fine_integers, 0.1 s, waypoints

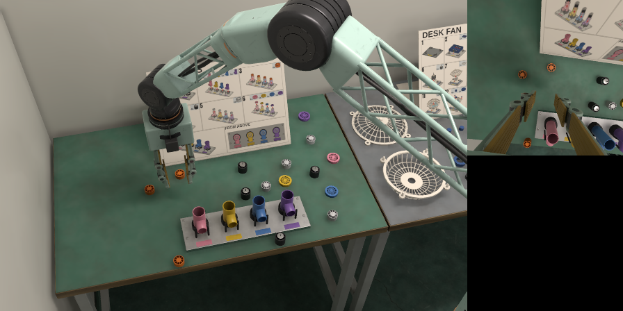R 707 -635 906, -3 2 -100, -100 0 3, 53. Base. Camera 758 383 2144, -14 -64 -75, -98 22 -1
70704,-63546,90636,22121,-22234,-508,5253,0,0,0

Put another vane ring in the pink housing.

75850,-66485,88978,22127,-22235,43,5252,-22,-1,-3
